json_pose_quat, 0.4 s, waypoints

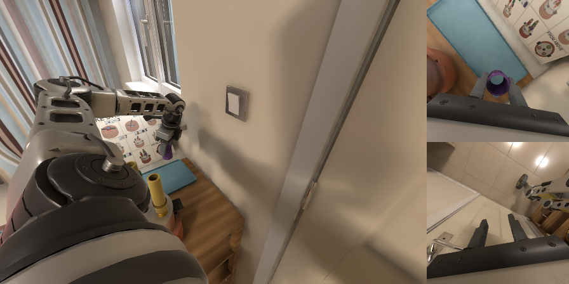R 210 -431 284, 0 0 -100, -66 75 0, 44. L 260 653 180, -19 23 -95, 76 65 0, 41. Base. Head 55 33. Camera 91 73 581, 48 69 -54, 82 -57 0
{"right": {"position": [0.210, -0.431, 0.284], "rotation": [0.002, 0.353, -0.936, -0.001], "gripper": 0.044}, "left": {"position": [0.260, 0.653, 0.180], "rotation": [0.137, -0.416, -0.897, -0.066], "gripper": 0.041}, "base": [0.000, 0.000, 0.000], "head": [0.959, 0.568]}

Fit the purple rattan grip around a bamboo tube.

{"left": {"position": [0.219, 0.571, 0.248], "rotation": [0.148, -0.195, -0.969, -0.028], "gripper": 0.031}}
